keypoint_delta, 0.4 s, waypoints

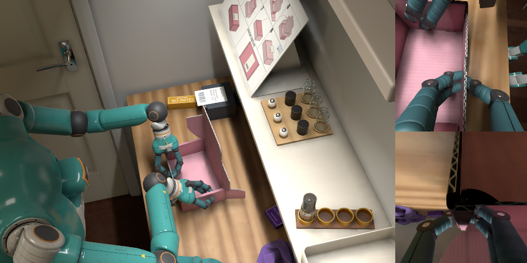R -53 1545 929, 70 69 18, -29 5 96, 4, tips 0 -7 144, 12 15 145, -12 13 147. L -183 1555 1039, 15 87 -48, -96 1 -28, 0, tips 0 11 143, 12 -3 145, -12 -3 143. Base. Camera 1595, -5 79 62, 100 6 0

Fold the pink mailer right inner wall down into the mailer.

R507501482487502541490492532t500521488i500488495m500476488 L499515500497501502497502502t500479489i500517492m500515494 B500500500
